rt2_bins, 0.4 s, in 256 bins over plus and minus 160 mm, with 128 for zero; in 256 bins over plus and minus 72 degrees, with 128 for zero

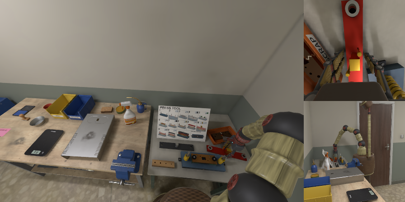R 447 -384 863, 0 0 -100, -98 22 0, 64. Base. Camera 61 189 1753, 73 4 -68, 5 -100 0

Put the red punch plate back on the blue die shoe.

0 128 128 128 128 128 128 183 128 128 128
